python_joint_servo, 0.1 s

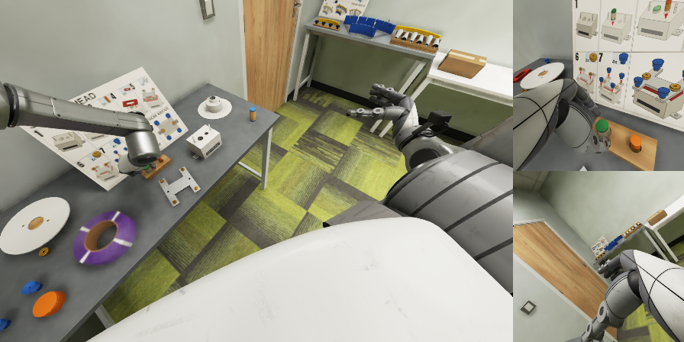R joints 165 89 112 140 -61 -89 -115, 378 -479 326, 94 30 -17, 31 -95 6, 104, tips 9 -10 133, 25 112 135, 7 113 135, -11 113 131. L joints 98 36 -125 90 -113 67 -11, 657 212 50, 34 -8 -94, -23 -97 0, 25, tips 14 -22 134, 16 -80 135, 7 -47 80, -11 -44 72. Torso joints 777. Base. Head -25 57. Camera 119 -32 613, 50 -23 -84, -42 -91 0
right.servo_j([2.888, 1.558, 1.952, 2.451, -1.061, -1.545, -2.006])
right.gripper.move(0.104)
right.move_thumb(0.009, -0.010, 0.133)
right.move_index(0.025, 0.112, 0.135)
right.move_middle(0.007, 0.113, 0.135)
right.move_ring(-0.011, 0.113, 0.131)
left.servo_j([1.717, 0.620, -2.176, 1.572, -1.964, 1.178, -0.195])
left.gripper.move(0.025)
left.move_thumb(0.014, -0.022, 0.134)
left.move_index(0.016, -0.080, 0.135)
left.move_middle(0.007, -0.047, 0.080)
left.move_ring(-0.011, -0.044, 0.072)
torso.move(0.777)
base.move(0.000, 0.000, 0.000)
head.move(-0.430, 0.987)

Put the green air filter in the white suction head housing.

left.servo_j([1.717, 0.620, -2.176, 1.573, -1.964, 1.178, -0.194])
left.gripper.move(0.021)
left.move_thumb(0.015, -0.026, 0.134)
left.move_index(0.016, -0.075, 0.135)
left.move_middle(0.007, -0.046, 0.080)
left.move_ring(-0.010, -0.044, 0.072)
